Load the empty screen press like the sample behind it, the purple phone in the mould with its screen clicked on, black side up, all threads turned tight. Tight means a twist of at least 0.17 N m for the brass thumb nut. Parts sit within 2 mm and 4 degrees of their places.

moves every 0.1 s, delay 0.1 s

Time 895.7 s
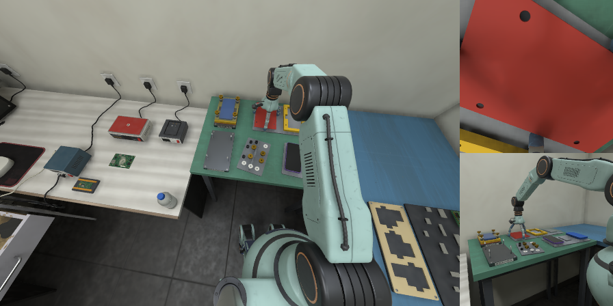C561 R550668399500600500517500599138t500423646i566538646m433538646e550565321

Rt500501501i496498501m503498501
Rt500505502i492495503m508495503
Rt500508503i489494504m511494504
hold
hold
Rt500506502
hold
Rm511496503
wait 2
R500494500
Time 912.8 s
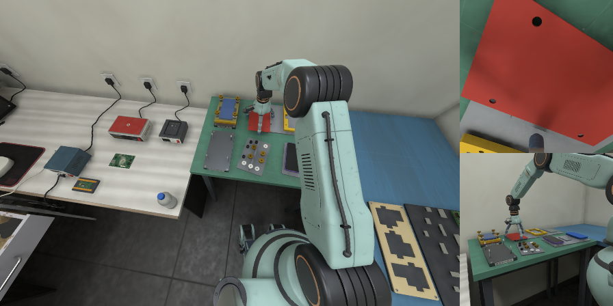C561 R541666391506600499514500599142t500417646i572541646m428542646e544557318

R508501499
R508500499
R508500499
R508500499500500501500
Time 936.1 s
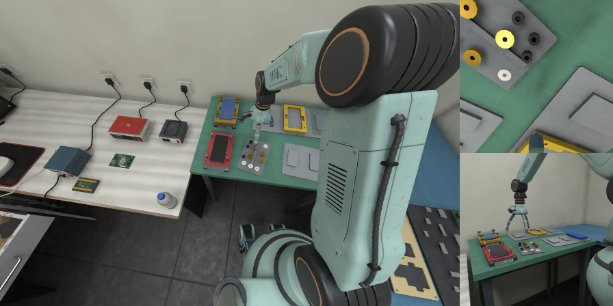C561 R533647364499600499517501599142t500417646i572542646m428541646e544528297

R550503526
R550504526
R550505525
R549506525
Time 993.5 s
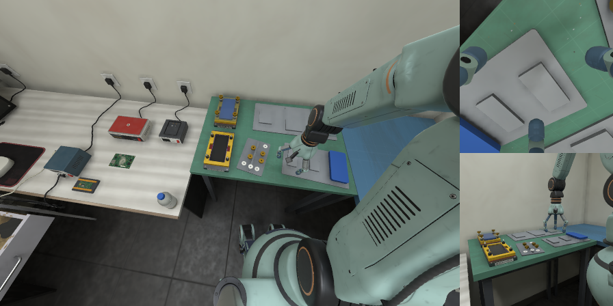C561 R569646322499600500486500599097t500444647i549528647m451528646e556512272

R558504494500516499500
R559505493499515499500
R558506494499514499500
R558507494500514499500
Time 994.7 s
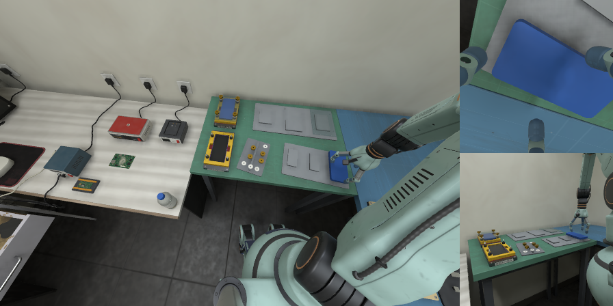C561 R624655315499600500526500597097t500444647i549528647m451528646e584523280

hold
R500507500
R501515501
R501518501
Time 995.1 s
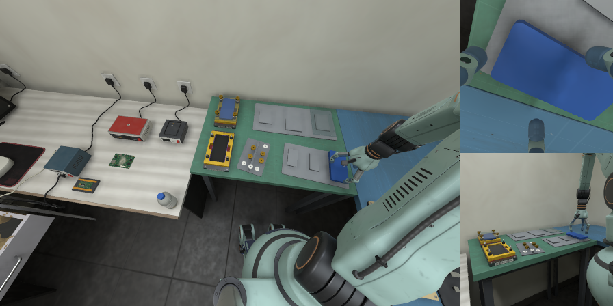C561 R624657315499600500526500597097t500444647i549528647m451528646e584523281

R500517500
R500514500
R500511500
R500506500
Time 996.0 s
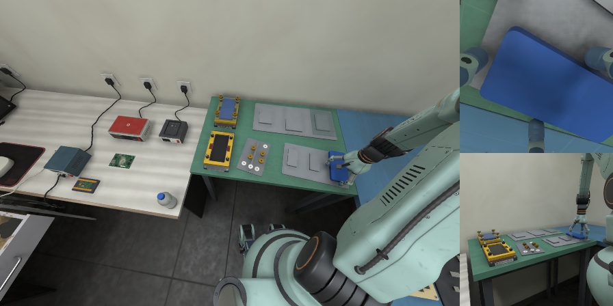C561 R624665315500600500526500597092t500446647i547527647m453527646e588528285

Rt500504500i496497500m505497500
Rt500504500i496497500m505497500
Rt500499500i500499500m501500500
Rt500504500i494496500m506496500
Rt500510499i487493499m513492499
Rt500515498i481490497m518489497
hold
Rm517491497
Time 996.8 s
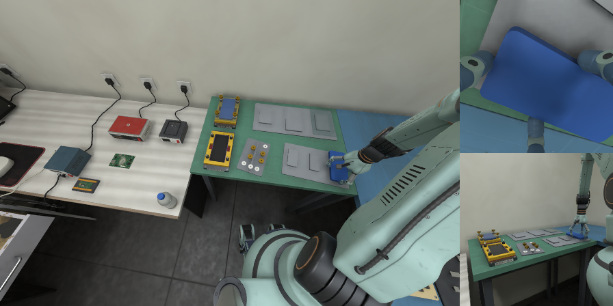C561 R624665315500600500526500597081t500451646i542524647m458524647e588528285

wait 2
R496494501
R490487502
R476483504
R463482506500499499500
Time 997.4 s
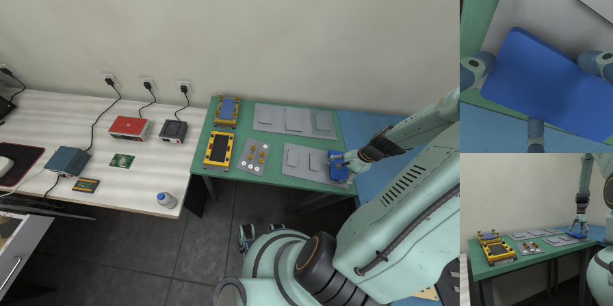C561 R621661316500600500526500597081t500451646i542524647m458524647e583524283

R454484508500498500500
R450487509
R448490509500499500500
R448491509500498500500
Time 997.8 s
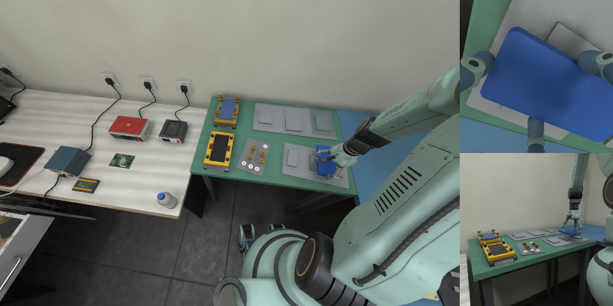C561 R601655319500600500524500597081t500451646i542524647m458524647e570518280

R447492509
R447493509500499501500
R447493509500499501500
R448493509500498501500
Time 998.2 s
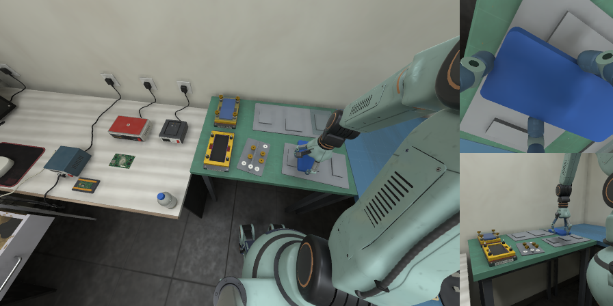C561 R581652323501600500523500597081t500451646i542524647m458524647e562516279

R447494509
R446495509
R447496510500499501500
R447496510500498501500
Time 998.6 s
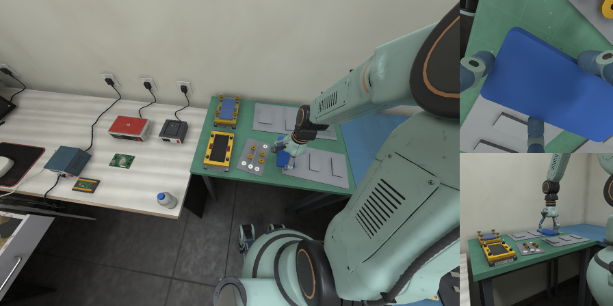C561 R555649327501600499521500598081t500451646i542524647m458524647e551514278

R447496510
R446497509501499501500
R446498510
R446498510500499501500
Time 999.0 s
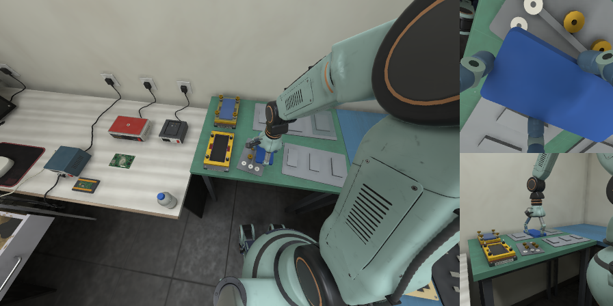C561 R534648331501600500519500598081t500451646i542524647m458524647e545515279

R447498510500498501500
R447499509i482491497m518492497
R447500509500499501500
R448502509500499501500
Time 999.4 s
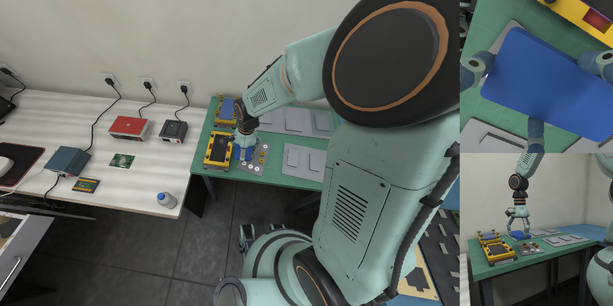C561 R508647335501600499517500599081t500451646i543524647m458524647e533520284

R452503509
R457505508
R469507505
R481507504
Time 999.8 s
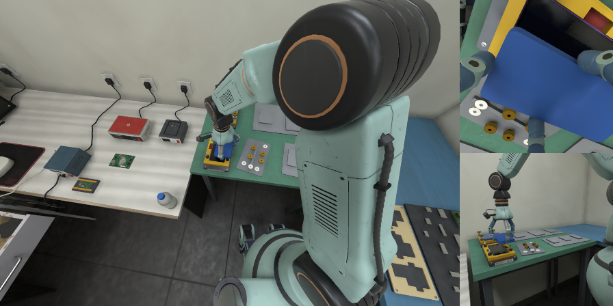C561 R490649338501600499516501599081t500452646i543524647m458524647e525525287

R492504502
hold
hold
hold
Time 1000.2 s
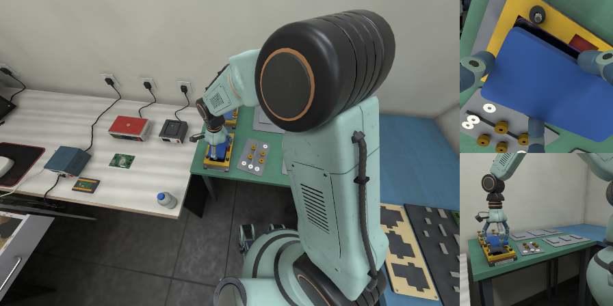C561 R485651339500600499516501599081t500452646i543524647m458524647e522527289

R500502501501500500500
R500505501
R500507500501500500500
R501509499
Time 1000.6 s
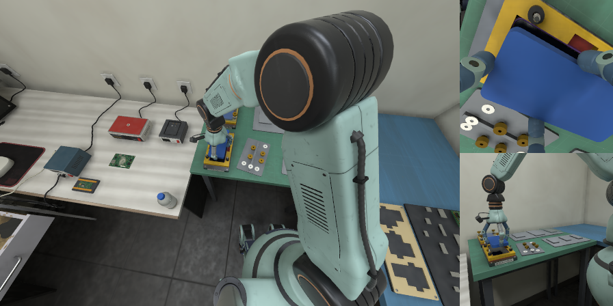C561 R485652340500600500516500599081t500452646i543524647m458524647e522528289

R501511499
R500511500
R500509501i482492497m518491497
R500507500
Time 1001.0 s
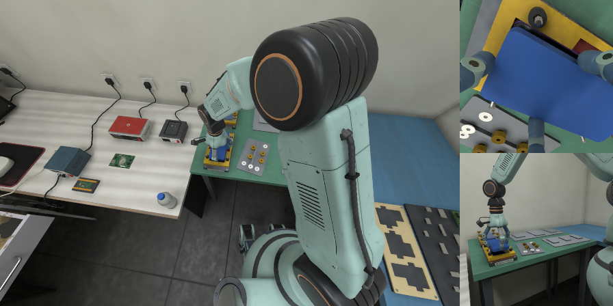C561 R485657340500600500516500599081t500452646i543524647m458524647e520530292

R500506500
R500504500
hold
R500500500
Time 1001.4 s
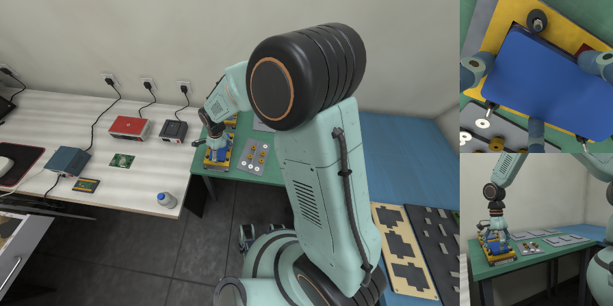C561 R485659340500600500516500599081t500452646i542525647m458524647e520531292

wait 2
R500500500
R500502500
R500503500
R500503500
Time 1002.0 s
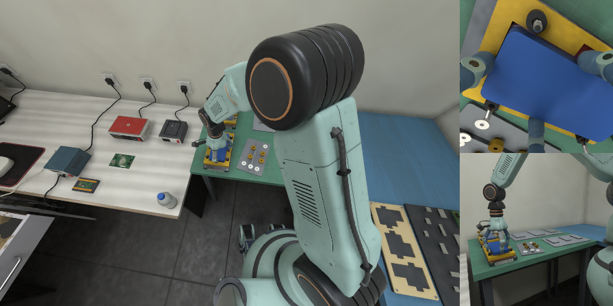C561 R485660340500600500516500599081t500452646i542525647m458524647e520532293

hold
hold
R500500500501499500500
hold
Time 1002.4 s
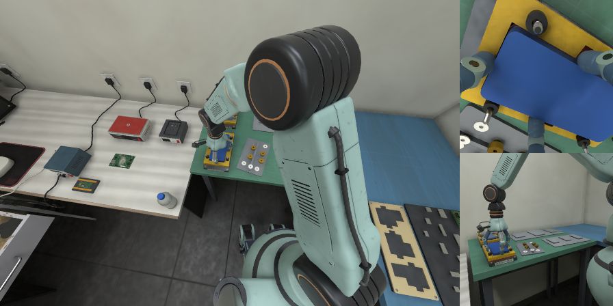C561 R485661340500600500516500599081t500452646i542525647m458524647e520532293

hold
R500501500500500500500t500509499i486494498m514493498
Rt500503500i495498500m505498500
R500500500t500499500i501500500m499500500
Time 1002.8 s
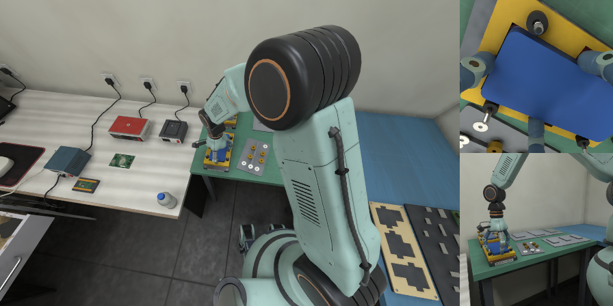C561 R485661340500600500515500599082t500452646i542525647m458524647e519532293

Rt500496500i503501500m497501500
Rt500495500i504502500m496502500
Rt500494500i504502500m496503500
Rt500495500i502501500m498502500
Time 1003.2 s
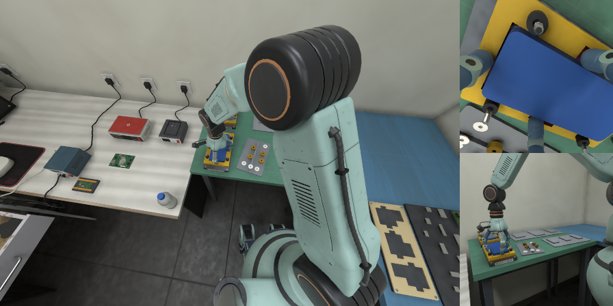C561 R485661340500600501515499599089t500448646i546526647m454526647e520532293

hold
Rt500499501
Rt500501501
Rt500501500
Rt500501500
hold
R500499500t500501500
R500491500
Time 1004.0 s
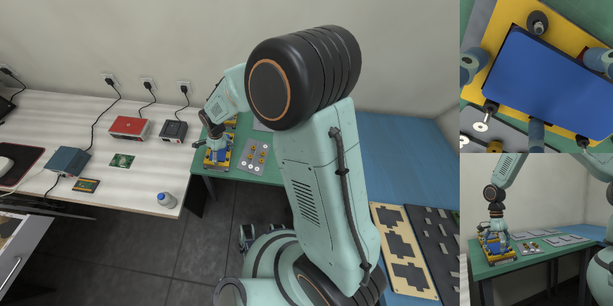C561 R485661340500600501515499599093t500445647i547527647m453527647e520532293

R501483500t500494500i506503500m494503500
R504477501t500481500i516509500m484509500
R510476503t500472499i524514499m476514499
R524480508t500479499
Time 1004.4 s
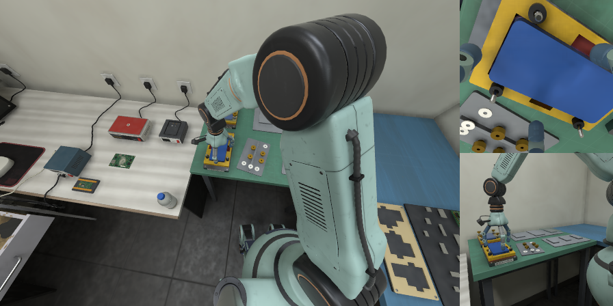C561 R487652340500600501515499599125t500428647i561535648m439535647e523527289

R539486513
R549491516t500496499
R553494516
R553496517t500499500
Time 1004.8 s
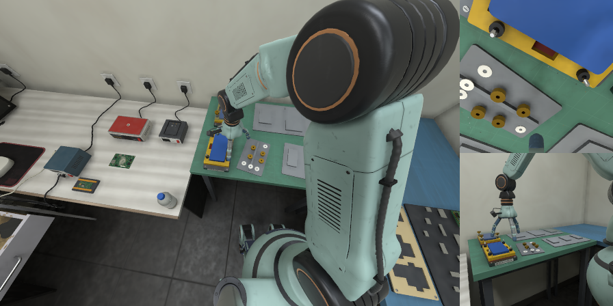C561 R506647347499600501515499599142t500416646i572542646m428542646e533523288

R554497517499501499500
R555499517
R554500517
R554500517
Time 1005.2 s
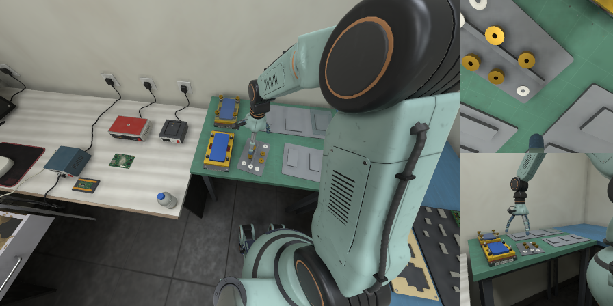C561 R531646354499600500516500599142t500416646i572542646m428542646e543524291

R554500517
R554501518
R554502518
R553502517
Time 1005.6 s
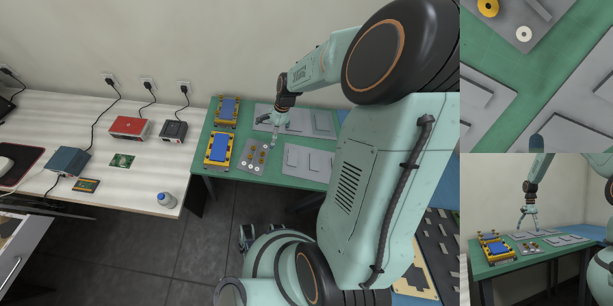C561 R551647361499600500516500599142t500416646i572542646m428542646e550526294

R554502517
R554503517
R554504518
R554504518
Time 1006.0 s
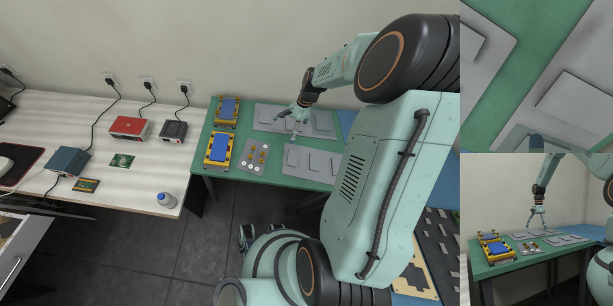C561 R575648368499600500516500599142t500416646i572542646m428542646e560531299

R554504517
R553505517500501500500
R554506517
R555507517
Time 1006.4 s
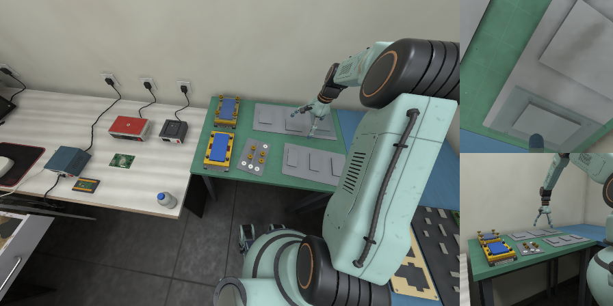C561 R602650377499600500517500599142t500416646i572542646m428542646e575543307

R553508517
R547509515
R539510513
R528510509
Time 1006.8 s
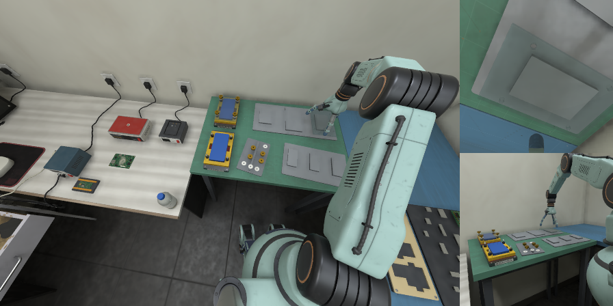C561 R622654383499600500517500599142t500416646i572542646m428542646e586558311

R517510506
R508506503
hold
hold
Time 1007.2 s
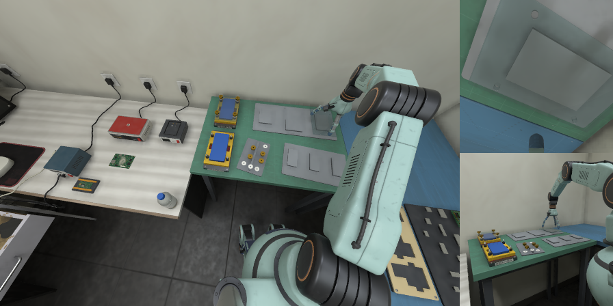C561 R627657384499600500517500599142t500416646i572542646m428542646e589563313

hold
R499507503
R498514506
R498517506
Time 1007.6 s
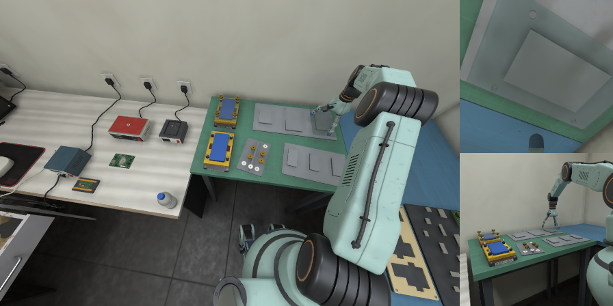C561 R627659385499600500517500599142t500416646i572542646m428542646e589564313

R499517503
R500514501
R500512500
R500506500
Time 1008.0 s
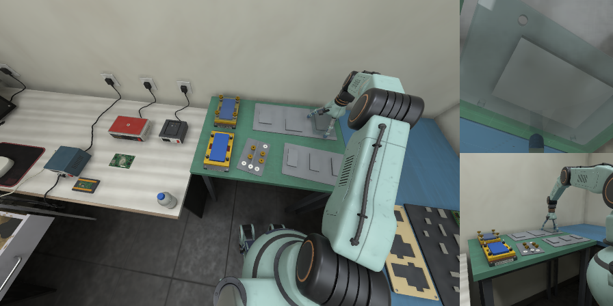C561 R627666387499600500517500599142t500416646i572542646m428542646e589569315

hold
hold
Rt500507501i496498501m504498501
hold
Ri495497501m504498501
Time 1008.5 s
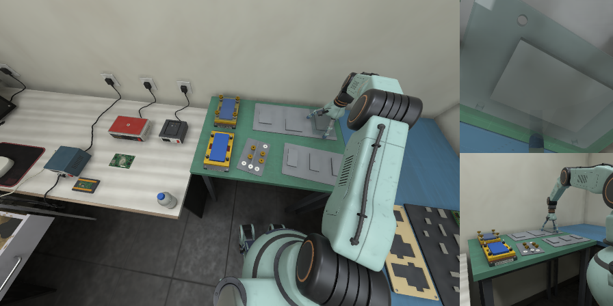C561 R627667387499600500517500599142t500422647i569540647m430541646e589570315

Ri496497500m500500501
Rt500498500i496498500
Ri497498500
Ri496498500
Rt500501500i499500500
Rt500507502i493496502m508495503
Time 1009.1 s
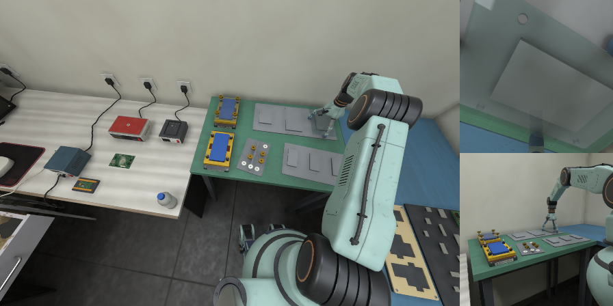C561 R627667387499600500517500599141t500420647i564537647m429541647e589570315

Rt500512503i486492503m516491505
Rt500515503i480489503m521488505
hold
Rm519490505
hold
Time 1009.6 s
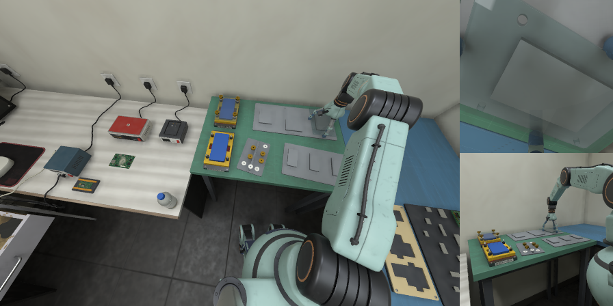C561 R627667387499600500517500599135t500425648i563535647m432539648e589570315

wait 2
R499494500
R496488499
R484483495
R471481491
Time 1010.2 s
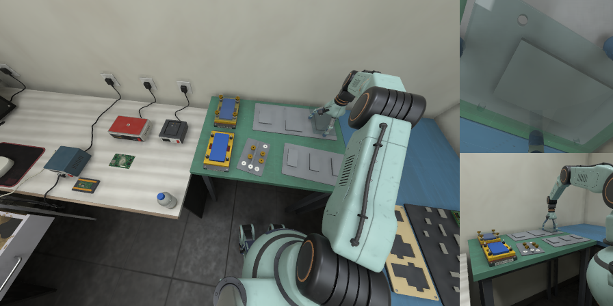C561 R625664386499600500517500599134t500425648i563535647m432539648e589568314

R459482487
R453486485
R451489484i480491503m519491505
R450490484
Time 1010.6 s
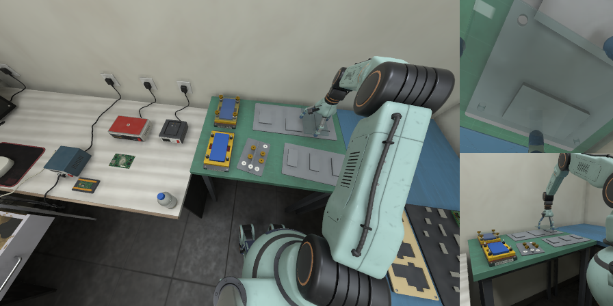C561 R604656380500600500517500599135t500425648i563535647m432539648e576548310

R450491484
R450492484
R449493484
R450493484
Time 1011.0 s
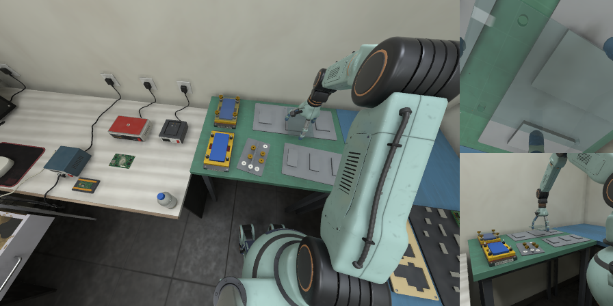C561 R585653373500600500517500599134t500425648i563536647m432539648e568540306

R449494484500499500500
R450495484
R449495484
R449495484
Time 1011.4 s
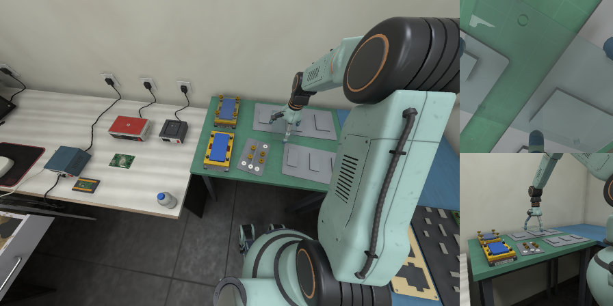C561 R563651366500600500516500599134t500425648i563536647m432539648e557532301

R449496484
R449496484
R450496484
R450497484
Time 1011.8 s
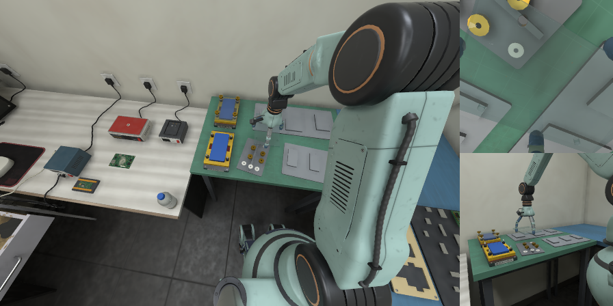C561 R538649359500600500516500599134t500425648i563536647m432539648e545527295

R449498484
R449498484i479492503m520491505
R449499483
R450499484
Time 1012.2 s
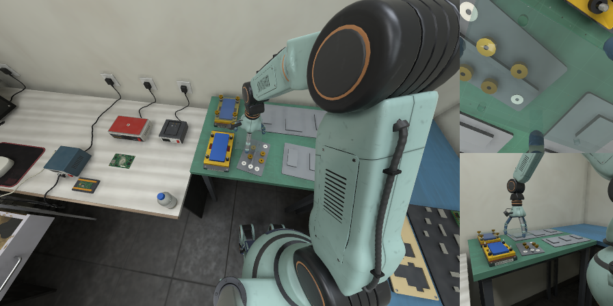C561 R515649351501600500516500599134t500425648i562536647m432540648e536525292

R449500484
R450502484
R455503486
R460504488
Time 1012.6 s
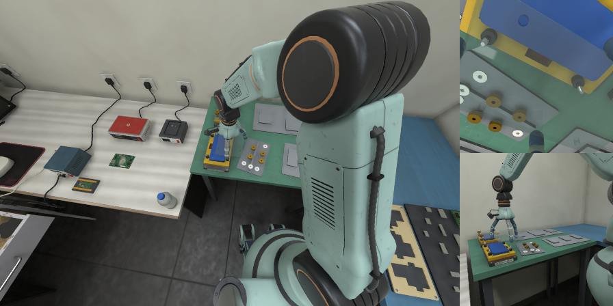C561 R494650345501600500516500599134t500425648i562536647m432540648e526527290

R471506491
R482507494
R492505497
hold
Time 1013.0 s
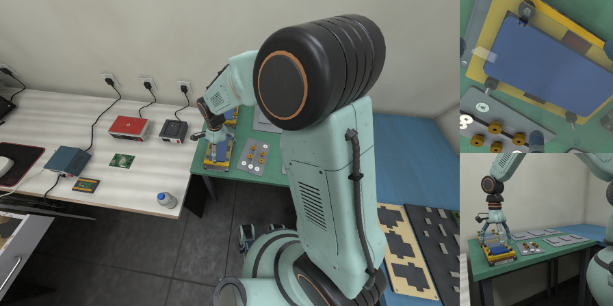C561 R485653342501600500516500599134t500425648i562536647m432540648e522529291

R500499500500499501500
hold
R500499500500500500500
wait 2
R500501500500501500500
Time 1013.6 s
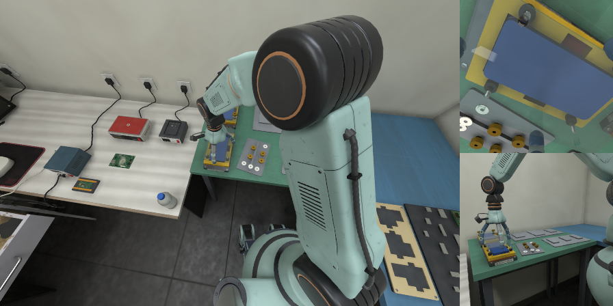C561 R485652342500600499516501599134t500425648i562536647m432540648e522529291

R500503500
R500504501501501500500
R500503500
R500503499
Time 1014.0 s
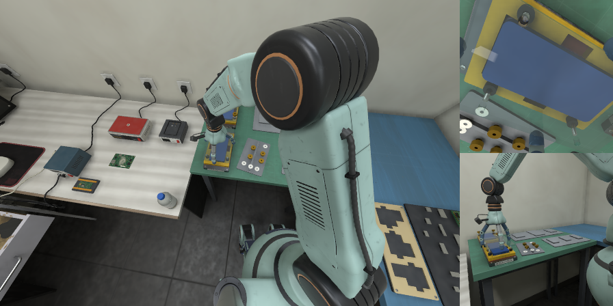C561 R484654342500600500517500599134t500425648i562536647m432540648e521530291

R500503500t501511502m521492505
R500504500
R500504500
hold
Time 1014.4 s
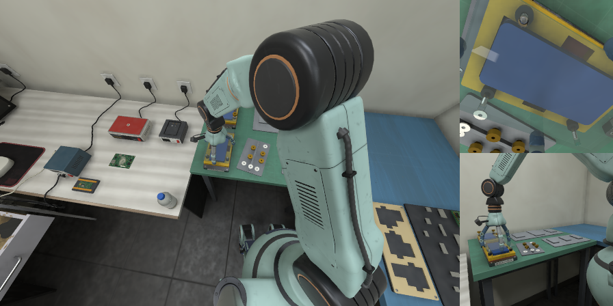C561 R484656342500600500517500599134t500426648i563536647m432540648e521531292

hold
hold
R500501500
R500502499
R500503499
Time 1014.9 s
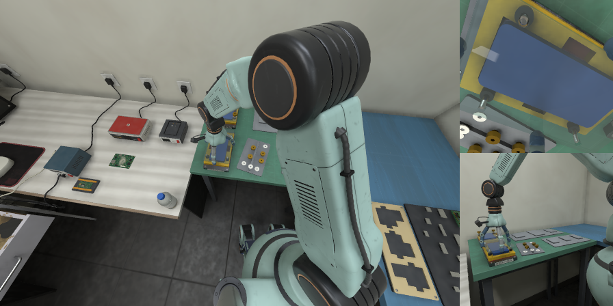C561 R484657342500600500517500599134t500426648i563536647m432540648e520531292

R500504500
hold
Rt501511502i478492502m521491505
Rt501510502
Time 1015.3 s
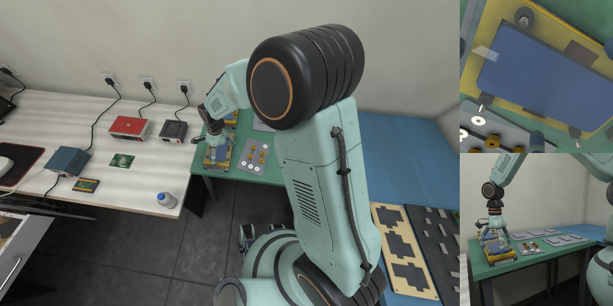C561 R484658342500600500517500599134t500426648i563536647m432540648e520532293

Rt501510502
Rt501510502
R500501500t501510502i478493503
R500502500t501510502
R501502500t501510502
R501501500t501510502i478492503
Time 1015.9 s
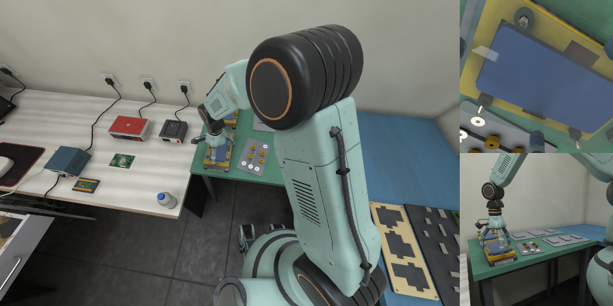C561 R484659342500600500517500599134t500426648i562536647m432540648e520532293

Rt501510502
Rt501510502
Rt501510502
Rt502510502
R500500500t501508502i483494503m516493505
Rt500502501i494498501m505498502
Rt500499500i501500500m499500500
Rt500497500i503502500m498501499
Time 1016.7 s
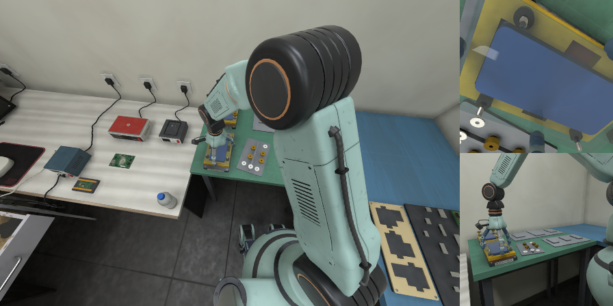C561 R485659342500600500517500599136t500425648i563537647m431541647e520532293

Rt500495500i504503500m496502497
Rt500493498i508505499m495503496
Ri506503499m496502497
Rm500500501
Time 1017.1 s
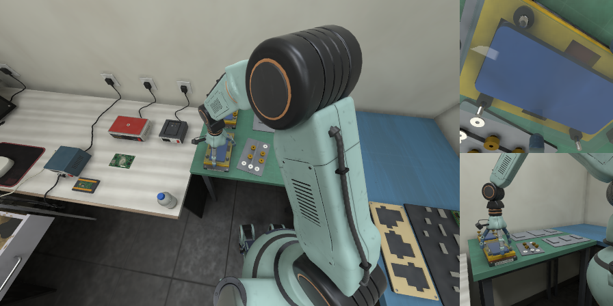C561 R485659342500600500517500599142t500419647i570541647m427543645e520532293

hold
Rm502498502
hold
hold
